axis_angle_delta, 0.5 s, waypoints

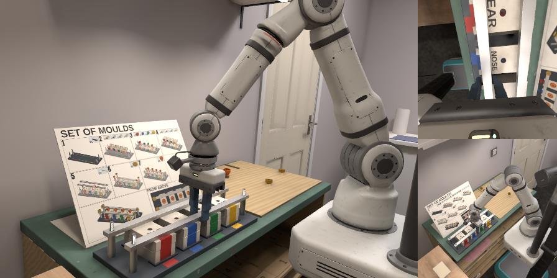R 357 301 958, 0 0 -100, 100 2 0, 26. Base. Camera -123 848 1286, 64 -75 -18, -75 -66 6

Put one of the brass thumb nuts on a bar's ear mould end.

position: 0.0 -0.2 1.1; rotation: 0.19 -0.98 0.01 0.4; gripper: 3.7
base: 0.0 0.0 0.0
